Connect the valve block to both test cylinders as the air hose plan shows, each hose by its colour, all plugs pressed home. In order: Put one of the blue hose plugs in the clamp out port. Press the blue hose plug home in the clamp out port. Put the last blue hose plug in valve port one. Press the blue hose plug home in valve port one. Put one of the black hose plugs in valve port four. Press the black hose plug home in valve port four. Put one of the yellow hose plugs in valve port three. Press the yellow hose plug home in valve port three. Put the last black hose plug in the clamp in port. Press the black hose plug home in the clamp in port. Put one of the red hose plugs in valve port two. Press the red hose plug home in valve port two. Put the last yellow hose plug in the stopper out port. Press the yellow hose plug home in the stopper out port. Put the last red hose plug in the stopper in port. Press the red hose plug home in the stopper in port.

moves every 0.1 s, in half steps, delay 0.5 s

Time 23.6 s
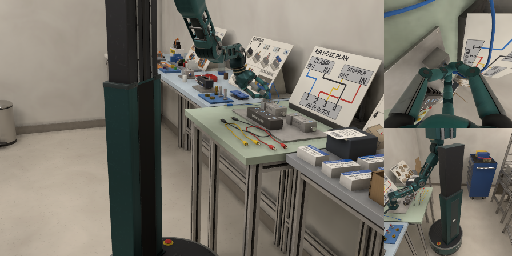C518 R585616724576558471546420462000t500502648i509505654m489506653e518557677

R503502499515500537500
R502502501512500531500
R500504500509500524500
R499506502
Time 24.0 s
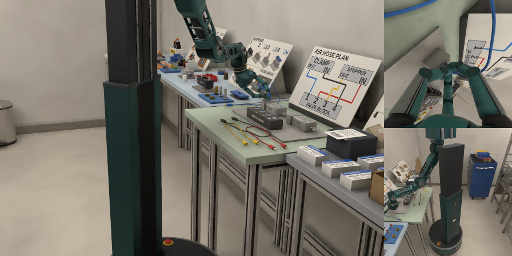C518 R585617724570565473553426459000t500502648i509505654m489506653e520556676

hold
R497508501501498503500
hold
hold
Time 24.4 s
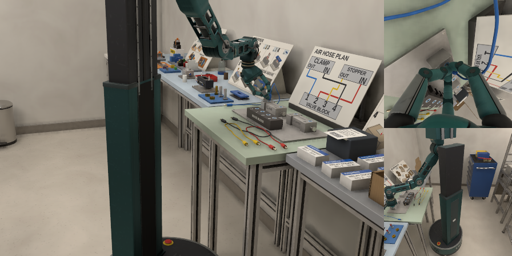C518 R585616724555580478567442453000t500502648i509505654m489506653e526554675

R502500501500500500500
hold
hold
hold
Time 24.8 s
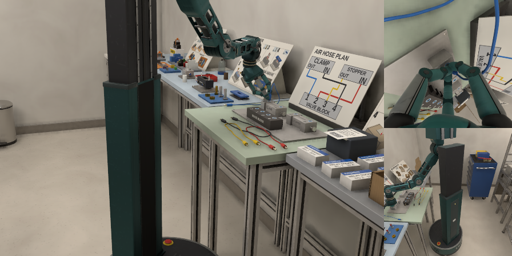C518 R585616724554581479568443453000t500502648i509505654m489506653e526554675

R500500500500500500500
hold
hold
hold
hold
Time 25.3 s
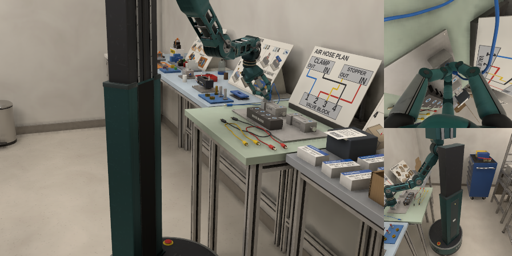C518 R585616724554581479568443454000t500502648i509505654m489506653e526555675

R500502500t500518486i463479466m534480469
R499504502501500503500t500503496i479488484m520488485
R499506502502500504500t500487503i499499496m503499497
Rt500482505i505503499m497502500
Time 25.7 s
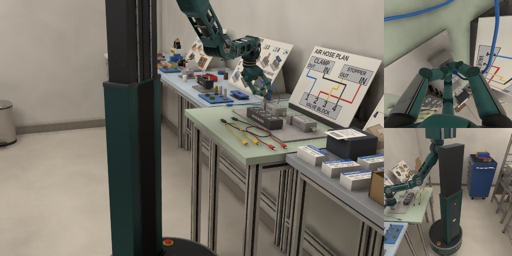C518 R585616724555581479567442454000t500502648i509505654m489506653e526555675

Rt500485504i506503499m496502500
Ri506503501
Rt500494502m497502501
Rt500494502i501500500m499500500
Rt500493503
Rt500493503i499499500
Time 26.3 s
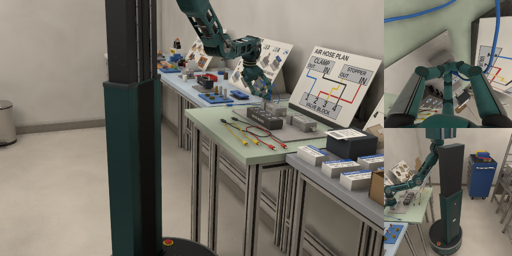C518 R585617724553582480568444453005t500493650i510506652m489506652e527554675

R501498498502500508500t500492503
R505492496508500521500
R510488495512500531500t500492503
R513486494512500533500
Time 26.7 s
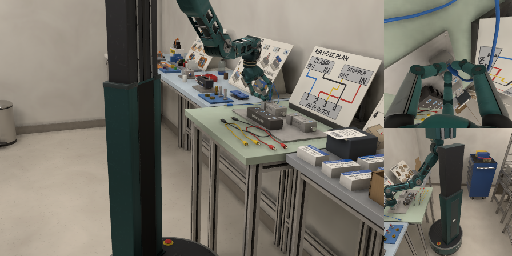C518 R585617724553582480568444453015t500487651i515509652m485509653e527554675

R513484494512500533500t500502500
R511484493511500532500t500505499
R510482495512500531500
R510482495514500532500
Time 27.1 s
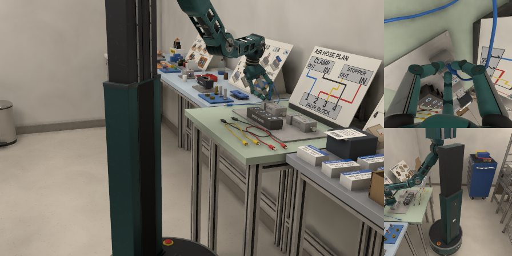C518 R585616724545587483573453451018t500481653i514508653m486508652e529553675

R508488495510500525500t500501499
hold
hold
R500500500
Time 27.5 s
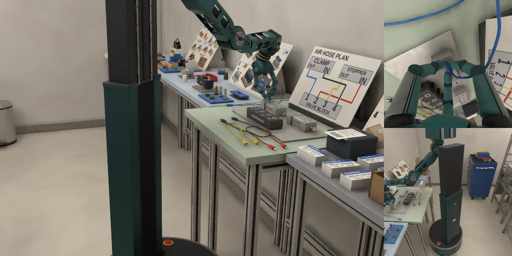C518 R587613723523597491582475448017t500482653i514508653m485508652e539547674

hold
hold
hold
Rt500504500i496497500m504498500
